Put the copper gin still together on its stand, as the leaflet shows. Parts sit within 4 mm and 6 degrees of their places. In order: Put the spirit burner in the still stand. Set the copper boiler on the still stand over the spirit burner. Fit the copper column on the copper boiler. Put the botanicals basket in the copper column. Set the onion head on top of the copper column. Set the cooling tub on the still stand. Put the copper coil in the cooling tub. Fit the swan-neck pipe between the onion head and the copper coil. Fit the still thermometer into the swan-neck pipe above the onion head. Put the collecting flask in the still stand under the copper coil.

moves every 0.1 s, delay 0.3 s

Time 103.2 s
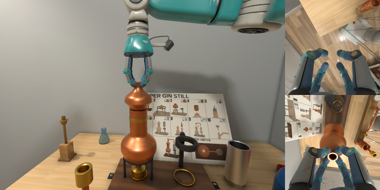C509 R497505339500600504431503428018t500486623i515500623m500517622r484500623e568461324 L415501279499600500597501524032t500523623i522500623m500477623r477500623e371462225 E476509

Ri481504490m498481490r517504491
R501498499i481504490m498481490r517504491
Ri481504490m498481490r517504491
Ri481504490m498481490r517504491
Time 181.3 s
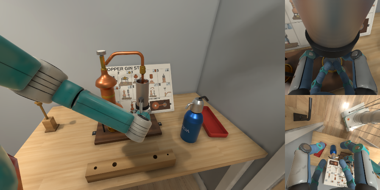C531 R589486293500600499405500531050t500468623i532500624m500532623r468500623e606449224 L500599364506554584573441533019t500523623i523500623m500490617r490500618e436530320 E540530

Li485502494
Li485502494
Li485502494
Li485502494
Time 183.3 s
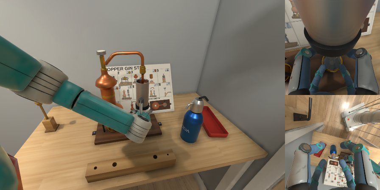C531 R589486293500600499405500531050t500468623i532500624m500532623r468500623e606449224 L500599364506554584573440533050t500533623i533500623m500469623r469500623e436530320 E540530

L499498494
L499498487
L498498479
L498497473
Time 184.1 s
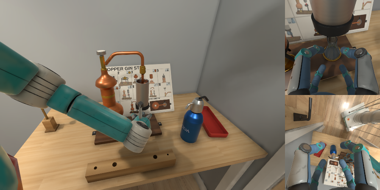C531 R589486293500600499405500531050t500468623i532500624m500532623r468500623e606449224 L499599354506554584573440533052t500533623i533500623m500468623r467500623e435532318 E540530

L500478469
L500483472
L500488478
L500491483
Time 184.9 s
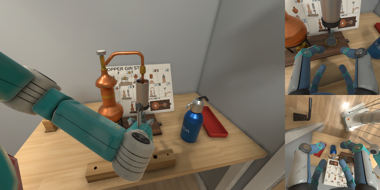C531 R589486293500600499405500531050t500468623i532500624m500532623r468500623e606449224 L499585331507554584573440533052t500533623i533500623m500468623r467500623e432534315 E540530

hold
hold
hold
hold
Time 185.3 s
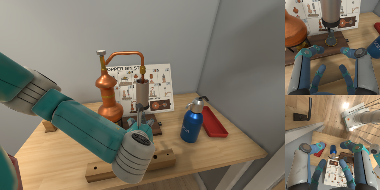C531 R589486293500600499405500531050t500468623i532500624m500532623r468500623e606449224 L499585331506554584573440533052t500533623i533500623m500468623r467500623e433534314 E540530

hold
hold
hold
hold
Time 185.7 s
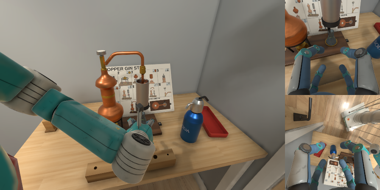C531 R589486293500600499405500531050t500468623i532500624m500532623r468500623e606449224 L499585331506554584573440533052t500533623i533500623m500468623r467500623e433534314 E540530

done
